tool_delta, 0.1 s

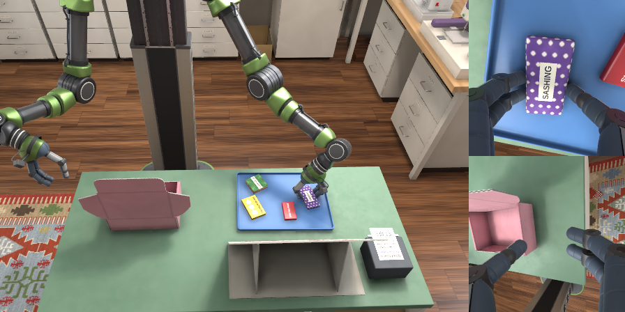R -560 914 741, 38 90 -23, -92 38 -4, 48, tips 0 -33 145, 12 32 146, -12 32 146. L 287 1101 821, -1 100 1, -97 0 -26, 46, tips 0 31 145, 12 -32 146, -12 -32 146. Base. Camera 1971, 1 74 68, 100 -1 0

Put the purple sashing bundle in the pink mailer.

R500499500500500500501t500500500i500500500m500500500 L505498498500502500485t500491498i500508499m500509499 B500500500
